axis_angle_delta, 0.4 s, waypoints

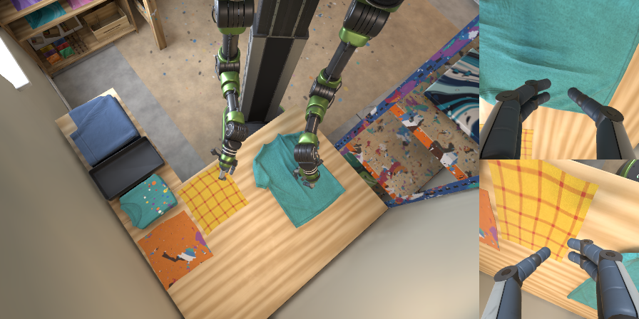R 501 -226 114, 33 1 -95, -82 50 -28, 26, tips 0 -22 145, 12 21 147, -12 21 147. L 521 119 115, -1 0 -100, 77 64 0, 26, tips 0 22 146, 12 -21 147, -12 -21 147. Base. Camera 826 -263 1399, -30 7 -95, 1 100 7

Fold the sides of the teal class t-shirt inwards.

right position: 1.1 12.4 -3.9; rotation: -0.17 0.48 0.86 29.9; gripper: 2.6; thumb: 0.0 0.0 0.0; index: 0.0 0.1 0.0; middle: 0.0 0.0 0.0
left position: 14.9 -1.2 -4.5; rotation: 0.02 -0.08 -1.00 4.5; gripper: 2.6; thumb: 0.0 0.0 0.0; index: 0.0 0.0 0.0; middle: 0.0 0.0 0.0
base: 0.0 0.0 0.0
